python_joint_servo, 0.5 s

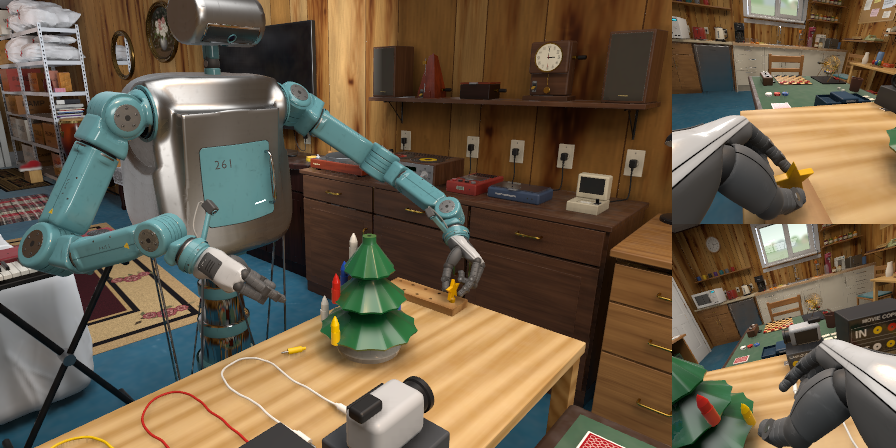R joints 2 36 -11 121 35 -44 69, 478 -185 981, 30 76 -57, 93 -37 0, 25, tips 15 19 124, 15 75 126, 6 44 74. L joints 45 43 -55 61 112 -31 -6, 583 253 869, 2 -70 -71, -100 -3 0, 12, tips 15 -28 124, 15 -66 125, 7 -43 74. Torso joints 369. Base. Camera 1116 -676 1345, -67 68 -29, 72 70 -2
right.servo_j([0.042, 0.622, -0.189, 2.115, 0.608, -0.769, 1.200])
right.gripper.move(0.025)
right.move_thumb(0.015, 0.019, 0.124)
right.move_index(0.015, 0.075, 0.126)
right.move_middle(0.006, 0.044, 0.074)
left.servo_j([0.784, 0.745, -0.954, 1.069, 1.956, -0.537, -0.109])
left.gripper.move(0.012)
left.move_thumb(0.015, -0.028, 0.124)
left.move_index(0.015, -0.066, 0.125)
left.move_middle(0.007, -0.043, 0.074)
torso.move(0.369)
base.move(0.000, 0.000, 0.000)

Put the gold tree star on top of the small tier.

right.gripper.move(0.024)
right.move_index(0.015, 0.074, 0.126)
left.gripper.move(0.000)
left.move_thumb(0.015, -0.036, 0.124)
left.move_index(0.016, -0.056, 0.125)
